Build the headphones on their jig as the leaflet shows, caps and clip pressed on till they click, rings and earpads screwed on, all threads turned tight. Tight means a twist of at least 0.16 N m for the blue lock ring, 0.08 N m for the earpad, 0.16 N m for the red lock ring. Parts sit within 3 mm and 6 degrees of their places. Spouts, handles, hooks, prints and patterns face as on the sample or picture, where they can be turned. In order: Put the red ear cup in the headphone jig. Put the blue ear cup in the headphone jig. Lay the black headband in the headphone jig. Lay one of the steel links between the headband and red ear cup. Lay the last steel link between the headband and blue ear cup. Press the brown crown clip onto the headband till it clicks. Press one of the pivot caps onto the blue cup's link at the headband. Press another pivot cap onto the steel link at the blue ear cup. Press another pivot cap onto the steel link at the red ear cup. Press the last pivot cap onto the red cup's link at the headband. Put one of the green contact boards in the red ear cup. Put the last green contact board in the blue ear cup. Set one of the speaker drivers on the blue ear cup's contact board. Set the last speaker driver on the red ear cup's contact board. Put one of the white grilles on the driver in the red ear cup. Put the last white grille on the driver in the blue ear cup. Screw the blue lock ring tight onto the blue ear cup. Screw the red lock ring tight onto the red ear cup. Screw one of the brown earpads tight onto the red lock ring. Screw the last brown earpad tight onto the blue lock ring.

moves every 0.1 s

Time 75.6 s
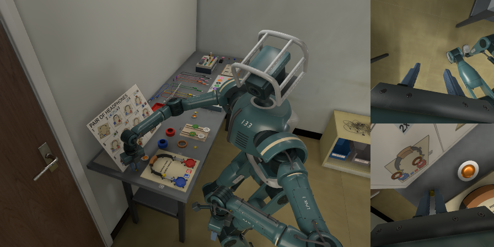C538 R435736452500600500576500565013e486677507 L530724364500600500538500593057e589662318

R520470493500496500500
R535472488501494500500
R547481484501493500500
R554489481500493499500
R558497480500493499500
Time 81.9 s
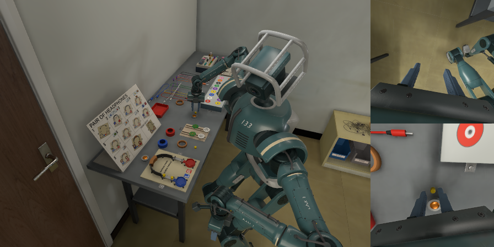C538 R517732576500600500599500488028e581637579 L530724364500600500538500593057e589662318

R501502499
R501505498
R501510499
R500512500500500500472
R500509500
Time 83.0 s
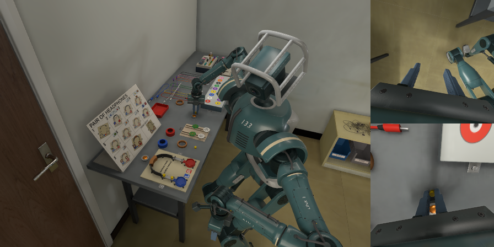C538 R518736575500600500599500488013e579638580 L530724364500600500538500593057e589662318

R497481486500494500500
R494481468500490500500
R490486452500487500500e491504504
R488492442500485500500e478511507
R487496439500484500500e467516509
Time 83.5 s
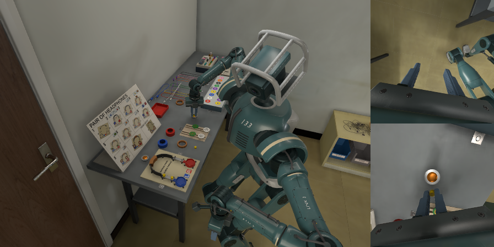C538 R513729554500600501600500510013e576639581 L530724364500600500538500593057e589661318

R488499437500483499500e458521510
R487499436499483500500e449527507
R487499437499483500500e442533503
R487499437500483500500
R487499438500483500500
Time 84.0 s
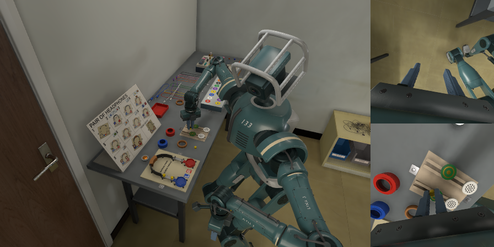C538 R507728521500600501592499540013e548654583 L530724364500600500538500593057e589661318

R487499437500483500500
R487499436499483500500
R487499436499483500500
R487499437500483500500
R487499437500483500500e443524445
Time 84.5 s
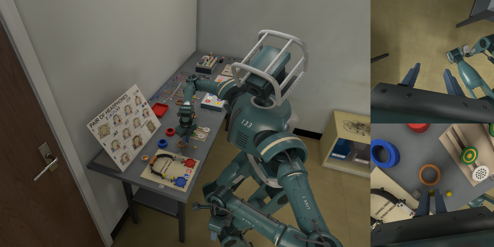C538 R500728488500600501575499566013e512674565 L530724364500600500538500593057e589661318

R488499441500485500500e453517446
R490499447499486500500e464511449
R492499458499489500500
R494499468499491501500
R497500482
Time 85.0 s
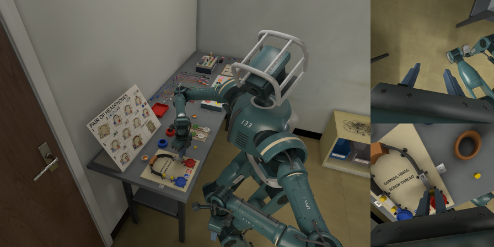C538 R495727465500600501560500580013e495680541 L530724364500600500538500593057e589661318

R499500494500498500500
hold
hold
R500503500
R501506500
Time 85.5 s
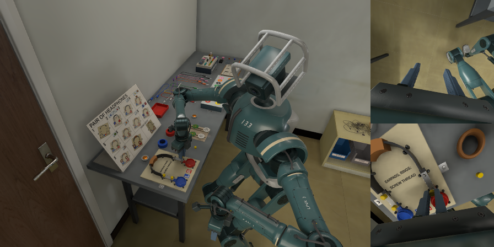C538 R495728465500600501560499580013e494680539 L530724364500600500538500593057e589661318

R501508500
R500508500
R500509500
R500510500
R500510500
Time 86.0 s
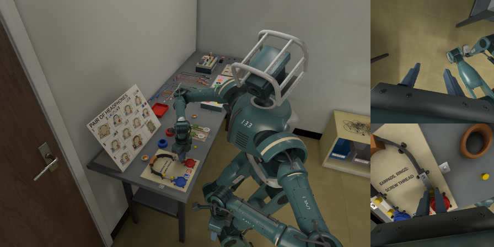C538 R495733465500600501560499580013e495682539 L530724364500600500538500593057e589661318

R500509500
R500512500
R500515500
R500515500
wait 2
R500506500
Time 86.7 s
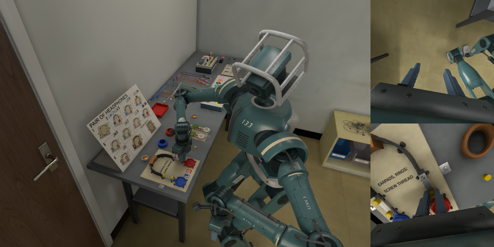C538 R495734465500600501560500580013e495683539 L530724364500600500538500593057e589661318

R500501500500500499511
R500500500
hold
hold
R500498500
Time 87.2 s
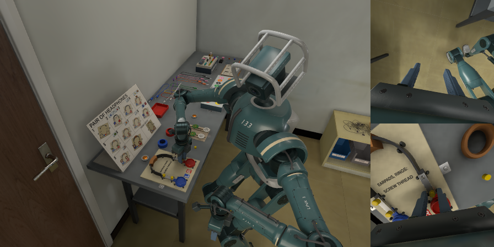C538 R495734465500600501560499580024e495683539 L530724364500600500538500593057e589662318

R500491500
R501483501
R505479505500496500500
R509479509500491500500
R512485512500489500500
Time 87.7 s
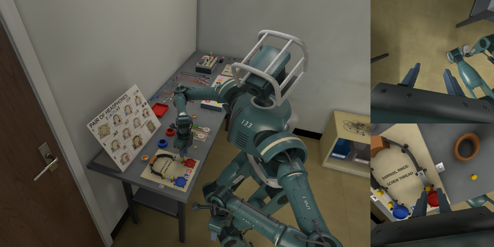C538 R498725467500600501553499585024e495679541 L530724364500600500538500593057e589661318

R513491512499490500500
R509496508499494500500
R503499503500498500500
hold
hold
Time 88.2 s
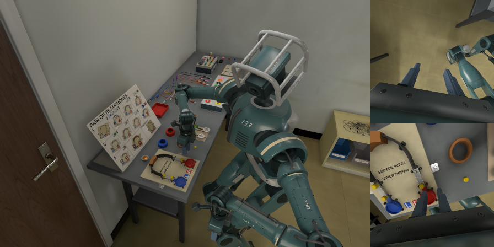C538 R501723470500600500547500588024e496678544 L530724364500600500538500593057e589661318

B500500499
B500502491
B501505477
B501509461
B502512446
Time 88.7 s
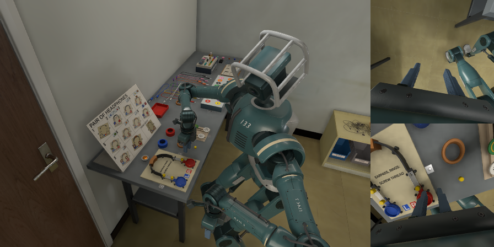C538 R502723474500600500554500584024e502678548 L523724366500600500545500589057e581661316

B502514435
B503516429
B503516428
B503516430
B503514437
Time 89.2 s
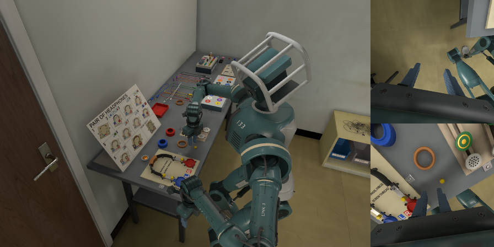C538 R510723487500600500573500568024e528678558 L503724376500600500566500575057e547661314

B502512447
B501508462
B501505477
hold
hold
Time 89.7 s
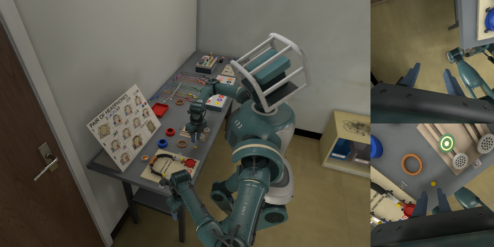C538 R514723491500600500580500561024e541678560 L496724382500600500573500568057e530661316

hold
hold
hold
R500509501500497500504
R500517503500494500500
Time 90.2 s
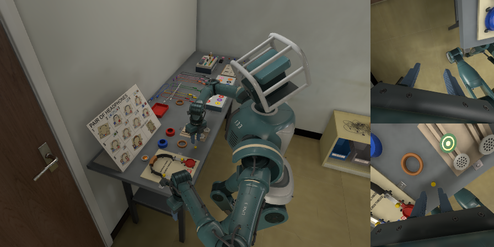C538 R514726491500600500578500563028e541678560 L496724382500600500573500568057e530661316

R499521504500492500500
R499519503500493500500
R500512502500496500500
hold
hold
hold
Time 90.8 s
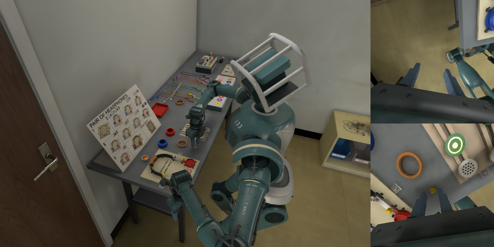C538 R514732492500600500572500569028e543681561 L496724382500600500573500568057e530661315

R501503500
R502507500
R501512500
R500514500500500501472
R500509500
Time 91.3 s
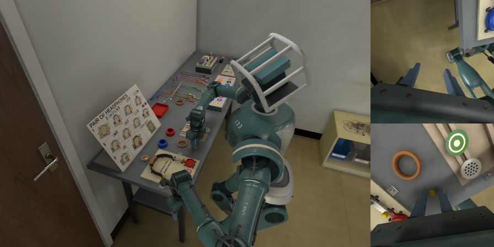C538 R514736492500600500572500569025e544683561 L496724382500600500573500568057e530661315

hold
R500500500
hold
hold
R499499499
R493490494500499500500
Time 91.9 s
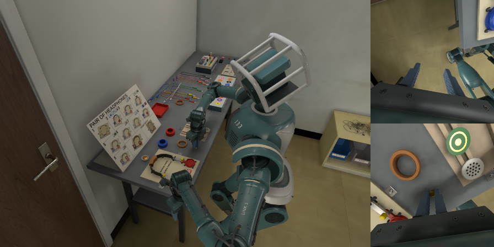C538 R514737492500600500572500569013e545683561 L496724382500600500573500568057e530661315

R484482487500497500500
R470481476500494499500
R458485466500492500500
R453489461500491500500
R455491463500492501500
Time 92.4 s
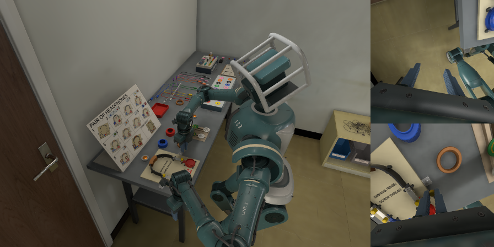C538 R495729477500600500563500577013e528682547 L496724382500600500573500568057e530661315

R462494470500493501500
R472496477500495501500
R484498487500497500500
hold
hold
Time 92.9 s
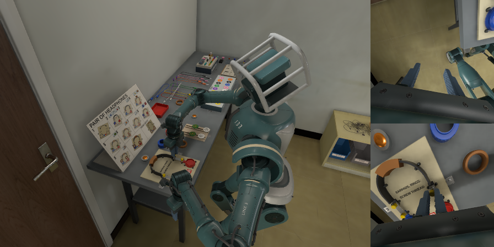C538 R485727469500600500558500581013e519680535 L496724382500600500573500568057e530661315

hold
R500504501500501500500
R500507501500502500500
R500509501
R500509501
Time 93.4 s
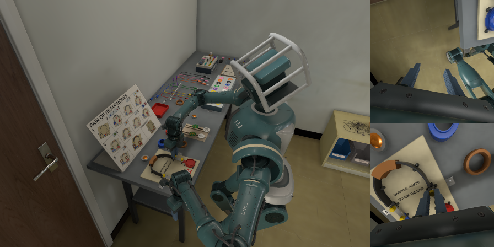C538 R486730469500600500560500580013e519681535 L496724382500600500573500568057e530661315

R500509500
R500509500
R500509500
R500510500
R500513500
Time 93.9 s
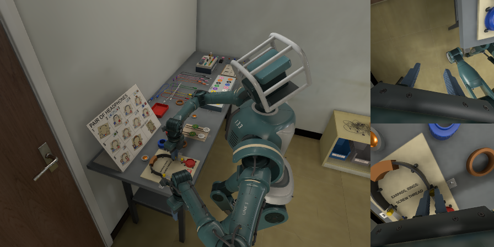C538 R486733469499600500560500580013e520682535 L496723382500600500573500568057e530661316

R500515500
R500515501
hold
hold
R500506500
R500501500500501499511
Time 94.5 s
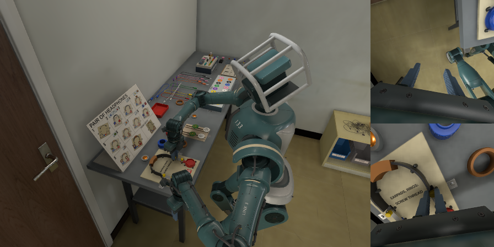C538 R485734469500600500560500580013e520683535 L496724382500600500573500568057e530661315

R500500500
hold
hold
R500498501
R501487503
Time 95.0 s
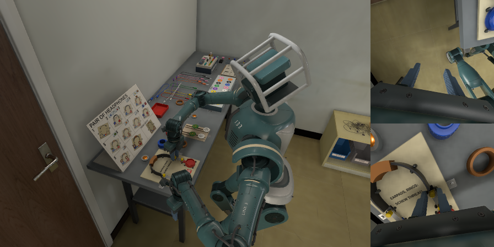C538 R486733469501600500560499580024e520683535 L496724382500600500573500568057e530661315

R504475508500500500529
R512476527
R521486547
R526494560e540490552
R528498562
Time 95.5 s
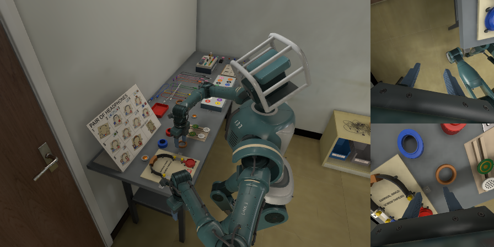C538 R494725489500600500560500580053e530678551 L496724382500600500573500568057e530662315

R528500562
R529501563500499500500
R529501564
R528502562501500500500
R527505559
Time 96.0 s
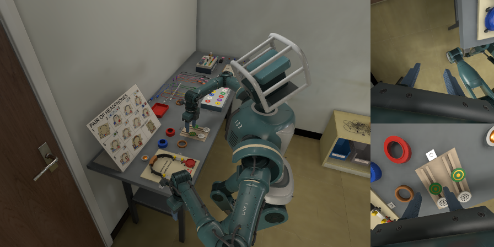C538 R509725522500600500560500580053e561672572 L496724382500600500573500568057e530662315

R524509552
R517514539
R510518526
R505513512
hold
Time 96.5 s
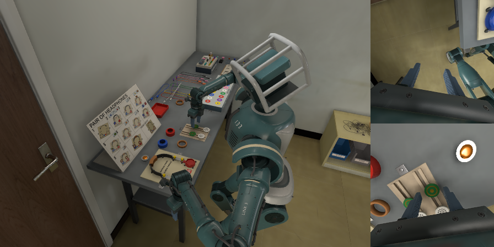C538 R516732537500600500560500580053e579667576 L496724382500600500573500568057e530662315

R500500500
hold
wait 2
R500503500
R500505499
R500508499
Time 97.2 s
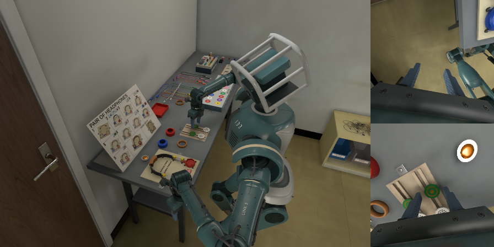C538 R516733537500600500560500580053e579667576 L496724382500600500573500568057e530662315

R500509500500500500480
hold
hold
hold
hold
hold
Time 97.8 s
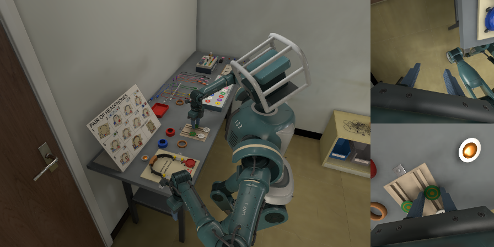C538 R516735537500600500560500580038e578668576 L496724382500600500573500568057e530662315

R499499498500500500493
R498493490500499500504
R497487478500498500500
R495487461500497500500e472505496
R494490447500497500500
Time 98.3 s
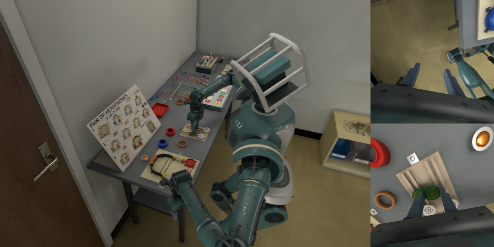C538 R514730525500600500557500582038e572669575 L496724382500600500573500568057e530662315

R492494439500496500500
R492497436499496500500
R492499435499496499500
R492499434500496499500
R491499435500495500500
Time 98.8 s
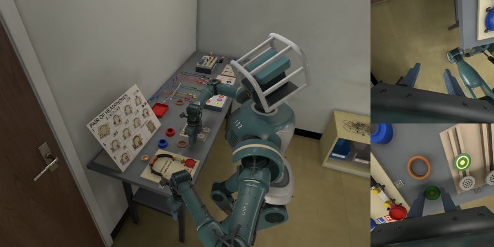C538 R510729491501600501551499586038e543679561 L496724382500600500573500568057e530662315

R492498436500495500500
R493498440499496500500
R493499445499497500500e463504454
R494499456500497500500
R496499467
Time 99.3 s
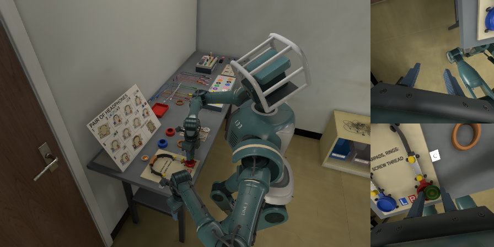C538 R507728464501600501545499589038e522683538 L496724382500600500573500568057e530662316

R498499482
R499500494
hold
hold
R500503500
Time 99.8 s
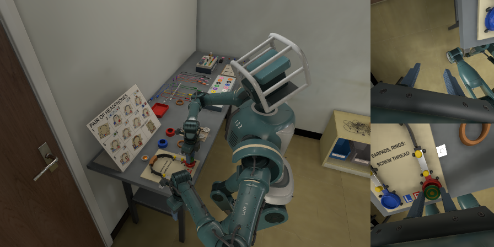C538 R506728461501600501545499589038e519684533 L496724382500600500573500568057e530662315

R500507500499500500500
R500510500
R500510500
R500507500
hold
